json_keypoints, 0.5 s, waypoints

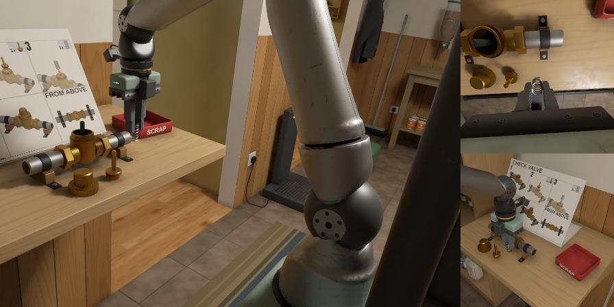R 548 -60 986, 0 0 -100, 3 -100 0, 19. Camera -68 549 1297, 47 -80 -38, -83 -54 12
{"arm": {"points": [547.9, -59.7, 1106.4, 546.9, -40.4, 986.4, 548.1, -79.2, 986.4]}}

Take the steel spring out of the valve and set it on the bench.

{"arm": {"points": [547.3, -60.4, 1048.9, 546.5, -43.5, 928.9, 547.6, -77.8, 929.0]}}
